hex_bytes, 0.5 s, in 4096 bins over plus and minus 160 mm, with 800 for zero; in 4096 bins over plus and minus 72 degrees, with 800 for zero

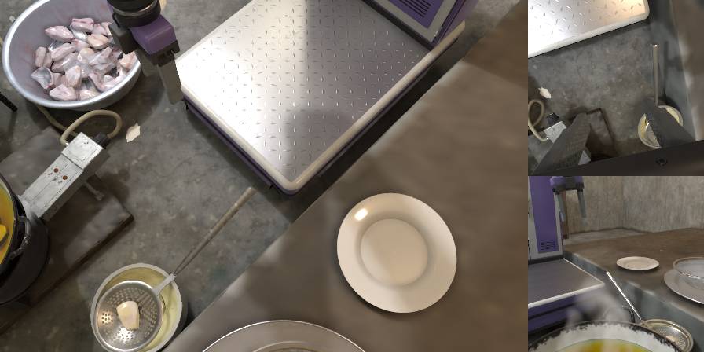R -178 608 394, 1 99 -15, 63 -12 -76, 70. Camera 962, -1 94 34, 100 1 0

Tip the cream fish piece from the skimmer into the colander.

82596DA1471779DAD95D1
